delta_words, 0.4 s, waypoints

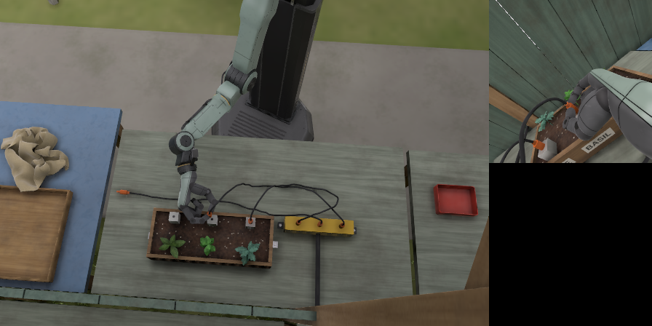R -111 1305 299, 75 30 -58, -62 4 -78, 1, tips 21 41 128, 26 69 131, 8 54 76, -14 52 67. Base. Camera 1457, 0 94 35, 100 0 0

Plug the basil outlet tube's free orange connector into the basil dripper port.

R right 5 down 2 near 4 tipaway 0 close 1t504506498i500491495m500500500r500500500 B500500500
